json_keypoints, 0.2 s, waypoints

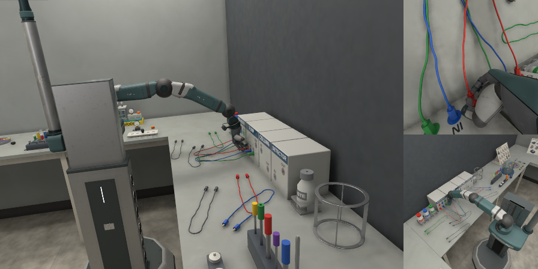R 15 -742 36, -55 -51 -66, 73 10 -68, 1, tips 19 35 106, 19 58 107, 7 45 63. Base. Camera -1365 -348 588, 95 -11 -30, -14 -99 -8
{"arm": {"points": [81.5, -681.5, 115.8, 7.4, -743.2, 43.5, 22.9, -741.1, 29.1], "thumb": [19.5, 35.0, 105.6], "index": [19.0, 57.6, 107.2], "middle": [6.6, 44.9, 62.9]}, "base": [0.0, 0.0, 0.000]}

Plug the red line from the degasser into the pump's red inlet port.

{"arm": {"points": [81.5, -678.7, 115.6, 5.2, -741.0, 45.6, 25.5, -738.4, 26.7], "thumb": [19.5, 30.0, 106.5], "index": [18.9, 62.0, 107.5], "middle": [6.6, 45.5, 61.5]}, "base": [0.7, 0.0, -0.001]}
